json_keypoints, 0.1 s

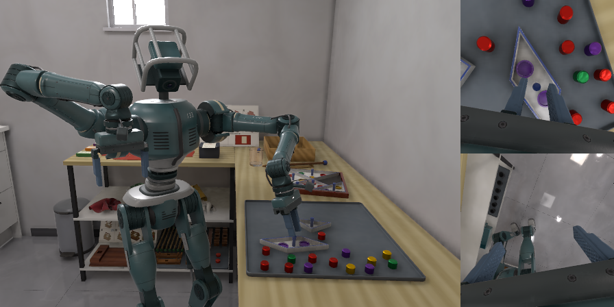R 382 -291 291, 0 0 -100, 0 -100 0, 110. L 560 192 65, 33 10 -94, 30 -95 0, 32. Base. Camera 1216 -552 583, -78 57 -26, 59 81 1
{"right": {"points": [382.4, -290.9, 411.4, 382.4, -225.8, 291.4, 382.4, -355.8, 291.3]}, "left": {"points": [520.9, 179.9, 177.3, 568.1, 166.8, 64.7, 552.5, 216.6, 64.4]}, "base": [0.0, 0.0, 0.000]}

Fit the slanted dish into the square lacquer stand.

{"right": {"points": [382.5, -291.0, 411.4, 382.5, -225.9, 291.4, 382.5, -355.9, 291.3]}, "left": {"points": [519.9, 178.9, 166.3, 567.0, 165.9, 53.6, 551.4, 215.6, 53.4]}, "base": [0.0, -0.1, 0.000]}
